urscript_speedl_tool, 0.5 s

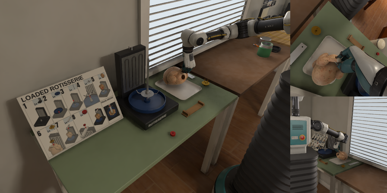R 245 637 1147, -36 83 42, 55 55 -62, 0, tips 15 50 120, 23 56 125, 4 49 123, -10 42 56, -22 41 51. Base. Camera 1609, 1 60 80, 100 -1 0

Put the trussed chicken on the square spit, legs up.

speedl(in_tool([-0.004, -0.125, -0.038, -0.28, 0.20, 0.42]), a=5)
rq_move(254)
set_thumb([0.001, -0.003, 0.002])
set_index([-0.001, -0.002, 0.000])
set_middle([0.000, -0.001, -0.002])
set_ring([-0.002, 0.003, 0.000])
set_little([-0.001, 0.002, -0.001])
set_base([0.000, 0.000, 0.000])
